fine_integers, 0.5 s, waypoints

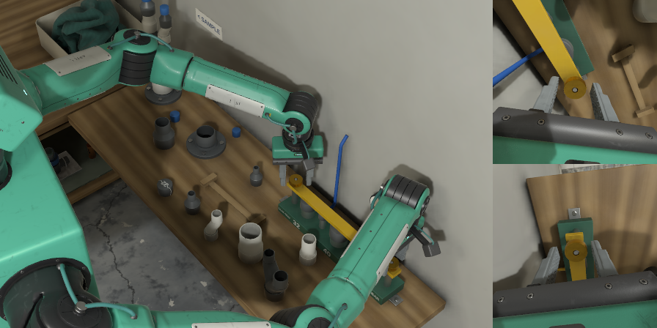R 755 -131 865, 0 1 -100, -96 -27 0, 48. L 696 165 865, 0 0 -100, -89 45 0, 48. Base. Camera 49 -854 2190, 31 61 -73, 89 -46 -1
75469,-13140,86543,-24936,19007,4,4804,69588,16537,86482,16512,-26704,61,4798,0,0,0

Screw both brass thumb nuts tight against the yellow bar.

75414,-13155,86518,-28918,12012,-19,1215,69518,16502,86473,22755,-21566,71,1248,-5,-15,-2
